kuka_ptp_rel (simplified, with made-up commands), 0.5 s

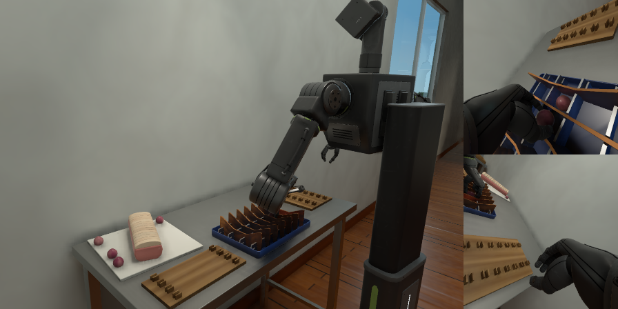R joints -9 81 -18 100 132 -29 -74, 437 -370 191, 18 19 -97, 68 68 26, 15, tips 13 26 105, 18 54 105, 4 53 105, -11 54 102, -24 55 91. L joints -2 39 -52 119 -7 -60 51, 333 112 52, 0 1 -100, -97 26 0, 16, tips 13 -20 104, 13 -60 105, 5 -38 54, -8 -35 48, -18 -35 44. Torso joints 921. Base. Camera -502 958 572, 78 -59 -23, -60 -80 2

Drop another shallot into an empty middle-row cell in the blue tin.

R: GRIP(15.2)
L: GRIP(20.8)
L: SET_thumb({thumb_x -0.2, thumb_y 9.0, thumb_z 1.2})
L: SET_index({index_x -0.4, index_y -8.8, index_z 1.2})
